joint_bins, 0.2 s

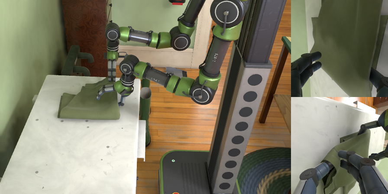R joints -5 11 92 2 -102 -86, 530 -84 923, -2 67 -74, -2 74 67, 0, tips 0 -9 146, 12 5 147, -12 5 148. L joints -22 0 100 -2 -96 23, 544 79 901, 71 2 -71, -71 -1 -71, 75, tips 0 47 146, 12 -45 147, -12 -45 147. Torso joints 717. Base. Camera 393 1362 1929, -2 -79 -61, -100 0 4

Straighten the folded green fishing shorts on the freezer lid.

128 128 125 128 131 128 0 128 128 128 128 128 128 128 128 128 128 128 128 128 128 128 162 128 128 128 128 128 128 128 128 128 128 128 128 128
